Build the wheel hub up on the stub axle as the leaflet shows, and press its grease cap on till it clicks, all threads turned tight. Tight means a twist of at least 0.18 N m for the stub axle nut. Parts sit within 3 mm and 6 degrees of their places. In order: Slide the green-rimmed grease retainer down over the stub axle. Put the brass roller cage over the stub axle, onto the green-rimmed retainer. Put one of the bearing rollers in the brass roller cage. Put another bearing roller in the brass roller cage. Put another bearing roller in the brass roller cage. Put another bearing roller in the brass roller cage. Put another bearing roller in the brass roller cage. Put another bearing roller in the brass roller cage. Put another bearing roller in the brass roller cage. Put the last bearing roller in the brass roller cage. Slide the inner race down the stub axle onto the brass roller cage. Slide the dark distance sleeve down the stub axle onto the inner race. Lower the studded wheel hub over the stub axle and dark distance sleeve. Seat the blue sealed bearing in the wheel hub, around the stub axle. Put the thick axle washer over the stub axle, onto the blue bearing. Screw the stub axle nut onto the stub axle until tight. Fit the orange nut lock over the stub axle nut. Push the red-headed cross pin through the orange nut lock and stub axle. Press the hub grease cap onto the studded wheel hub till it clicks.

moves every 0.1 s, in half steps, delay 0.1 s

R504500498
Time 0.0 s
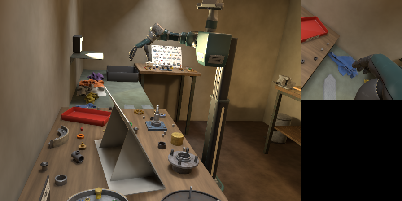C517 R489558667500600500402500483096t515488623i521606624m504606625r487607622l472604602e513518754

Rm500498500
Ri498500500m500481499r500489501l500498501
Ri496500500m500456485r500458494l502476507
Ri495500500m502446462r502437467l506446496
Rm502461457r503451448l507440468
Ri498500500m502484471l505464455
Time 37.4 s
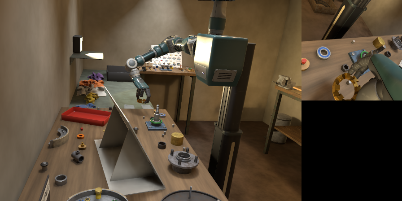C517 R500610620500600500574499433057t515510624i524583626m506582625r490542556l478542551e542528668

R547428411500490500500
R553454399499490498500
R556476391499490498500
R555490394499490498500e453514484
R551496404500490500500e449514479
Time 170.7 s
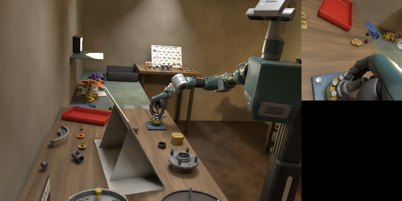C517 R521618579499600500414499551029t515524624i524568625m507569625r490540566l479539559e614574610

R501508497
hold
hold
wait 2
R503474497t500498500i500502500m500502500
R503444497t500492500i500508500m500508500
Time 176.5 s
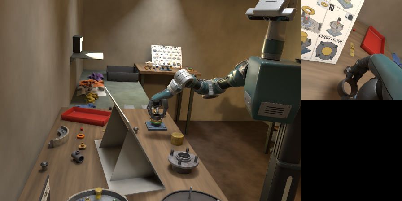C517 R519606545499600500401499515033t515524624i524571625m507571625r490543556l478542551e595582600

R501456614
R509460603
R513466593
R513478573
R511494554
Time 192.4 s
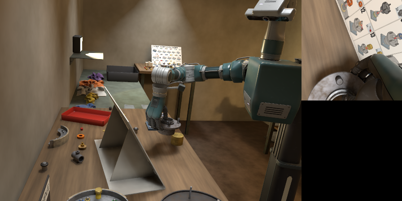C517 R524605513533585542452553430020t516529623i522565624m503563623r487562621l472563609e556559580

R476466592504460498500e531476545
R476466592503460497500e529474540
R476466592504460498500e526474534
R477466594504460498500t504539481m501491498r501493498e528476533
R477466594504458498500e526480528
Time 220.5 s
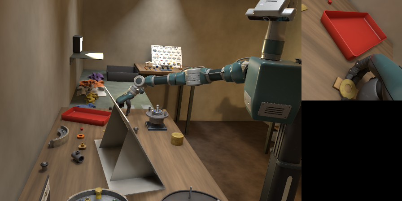C517 R471634609500600500404500472031t515521624i524568625m506566625r490540559l479540553e568565592

R512438497499494503500t501509499m500497500r500501498l500501498
R522420495499490503500t501508499i499495499m500498500r499501499e527462536
R546414481500484500500r499502499
R571418463500482500500r500501500l500500501
R591432450500484500500m500497499
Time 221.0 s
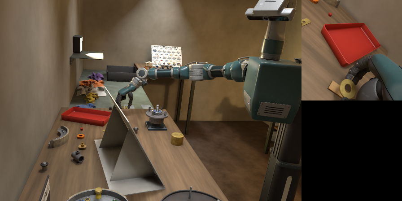C517 R475620607499600500406499466032t515521625i524568626m506567625r490542556l478541551e577557601

R599442442500486500500t501510498
R602452434499486498500t501511498i499494498m500496498l500500499
R600456431499488498500r499501499
R598462431499490498500m500496499
R594466436499492498500
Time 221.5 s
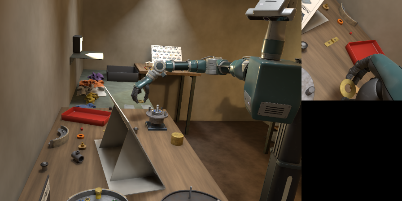C517 R499605593499600500411499455031t515521624i524568625m506566625r490543557l478541551e601550614

R584470442499492498500
R572476450499494498500
R554492460499494498500
R538504472
R521506484t501509499i499494499m500497499
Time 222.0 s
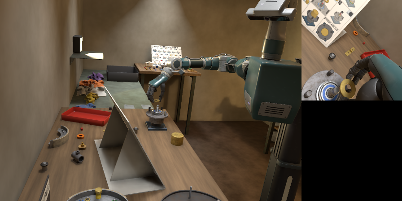C517 R519599580499600500414499449031t515521624i524568625m506567625r489543556l478541551e617546617

R507502492t501507499i499495499
Rr500499501l501500501
Rm500498499
hold
R504504498502500504500
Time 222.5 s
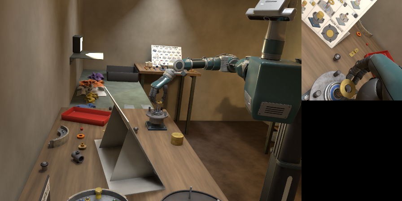C517 R521600578500600500414500449032t515521625i523568625m506567625r490542557l478541552e619545617

R504510498502500505500
R504514498502500505500
R501510497502500504500
R501506497
R501502497501500502500
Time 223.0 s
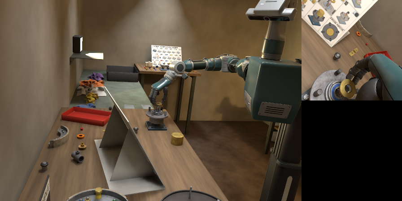C517 R521602578496600501414497448032t515521625i523568625m506567625r490542557l478541552e620546617

hold
hold
R502500499
R500502500499500498500
R498504501
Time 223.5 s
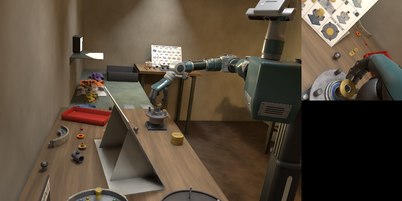C517 R521603579496600501414497448032t515521625i523568625m506567625r490542557l478541552e620546617

R497504499
R499506498
R503506497
R503504497
hold
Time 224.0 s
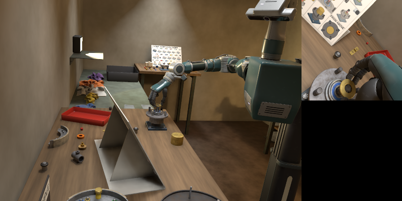C517 R521605579497600501414497448032t515521625i523568625m506567625r490542557l478541552e619546617

hold
R500508496498500501500
R500516496496500502500
R501520497e496498500
R501518497
R501512497
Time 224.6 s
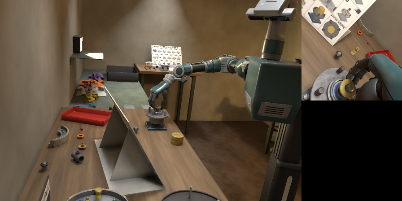C517 R521608579496600499414496448032t515521625i523568625m506567625r490542557l478541552e619546617

R503512497t500506499i500496499
Rt500502500i500499500m500499500
Rt500499500i500501500m500501500
Rt500499500i500502500m500502500
Rt500498500i500502500m500502500
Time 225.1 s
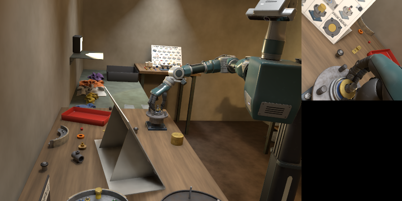C517 R520610579496600499414496448033t515520625i524569625m506567625r490542557l478541552e619547617

Rt500497500i500502500m500503500
Rt500495500i500506500m500507500r500499501l500499501
Rt501495500r500500502l501498503
Rt501498500r500498506l501498503
Rt500501500m500502500l501499505
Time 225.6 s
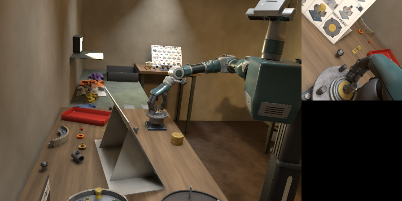C517 R520610579496600499414496448045t515515625i524575625m506574625r490542558l478540553e619547617

Rt500503500r500500504
Rr500500502l500500503
Rr500500502
Rl500500502
Rr500500501
R501494497t500502500i500498500m500498500r500500501
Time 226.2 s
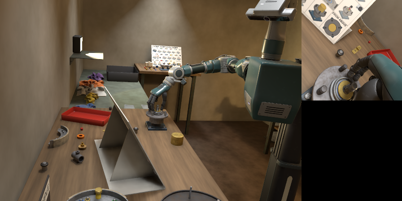C517 R521610579496600499414496448044t515517625i524576625m506576625r490540565l478539559e619547617

R501472497t500505499l501500499
R500450500500502500500t500510498i500496499m500496499r500500497l501500497
R498442521499512498500t500501500i500499500m500499500r500499500l501500500
R496454546499526498500i500501500r500500501l500500501
R492488574499540498500t500496501
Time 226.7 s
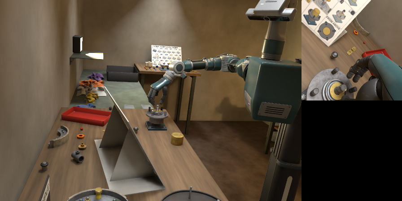C517 R520601582497600499412497453036t515522624i524573625m506573625r490540565l479539559e620545617

R488524589501548497500
R487554587500548496500t500499500
R489568573501542497500
R495576546501528497500
R499576522502514499500
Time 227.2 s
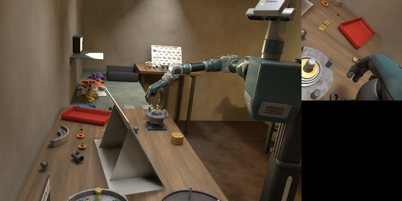C517 R517611602499600500401499490039t515520624i524574625m506574625r490540566l479539559e622545617

R501566506
R503552501
R501528497
hold
R500498496
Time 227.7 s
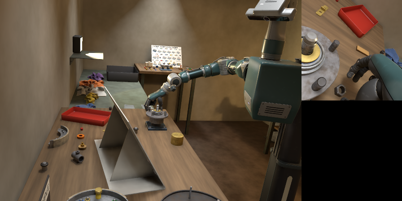C517 R517624605499600500400499493039t515520624i524574625m506574625r490540566l479539559e619549617

hold
R503500497
R501512497
R499524498
R497528497
R499526498
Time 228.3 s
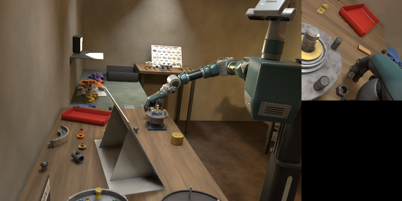C517 R517628604499600500400499493039t515520624i524574625m506574625r490540566l479539559e618550617

R501522497e488502499
R501520497
R499516498
R503514497
R503508497
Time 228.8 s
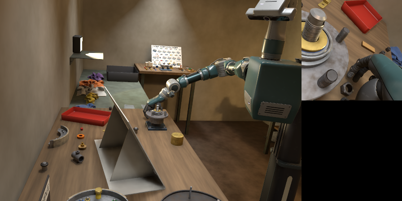C517 R516633605499600500400499493039t515520624i524574625m506574625r490540566l479539559e615551616

hold
hold
Rt500503500i500498500m500498500
Rt500508500i500492500m500492500
Rt500512500i500489500m500489500
Rt500512500i500489500m500488500
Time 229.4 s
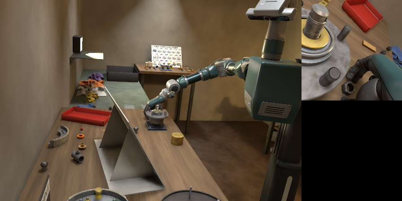C517 R516634605499600500400500493030t515524625i524569625m506569625r490540566l479539559e615552616

Rt500510500i500495500m500495500
Rt500501499i499500500m500500499
R501500497t501508497i499498499m500498498r500500499l500500499
Rt501513495i499493498m500494497r500500497l501500497
Rt502517495i499491497m500492497
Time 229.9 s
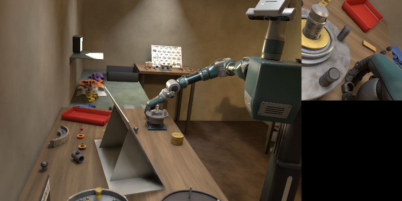C517 R516634605500600500400500493019t515530624i523564625m506563625r490540565l478539559e615552616

Rr500500497l501501497
Rt502512496m500494498r500500497
Rt501510497i499493498m500496499l500500498
Rr500500497l500500498
R501496497l500500498
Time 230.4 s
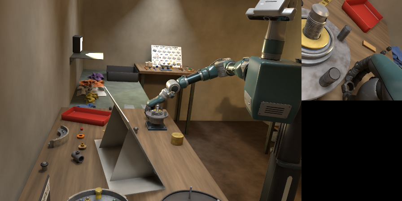C517 R516634605499600500400499493017t515530624i524564625m506562625r490540561l479540555e615552616

R501480497r500501497l500501498
R500460496500498500500
R492438493500488500500
R482424489500474500500r500501498l500501498
R468412484500460500500
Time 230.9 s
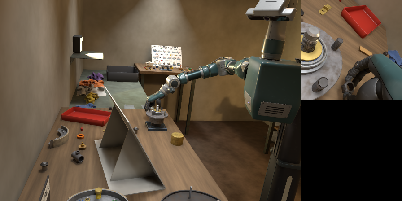C517 R515625604499600500401499488017t514530624i524564625m506562625r490541558l478541552e616550617

R461408478500448500500
R460408474500442500500t502510497r499502499
R463416473500442500500
R472430473501442502500
R481446471501442502500e443494486
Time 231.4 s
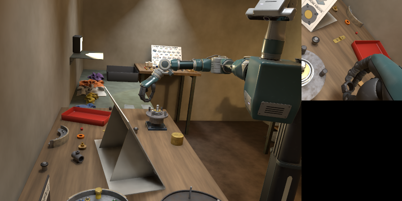C517 R505603599500600500417499445017t515530624i524564625m506562625r490543556l478542551e607549615

R491464471500442500500
R498478470500442500500
R506490469500442500500t503510498
R514496467500442500500
R522496466500442500500
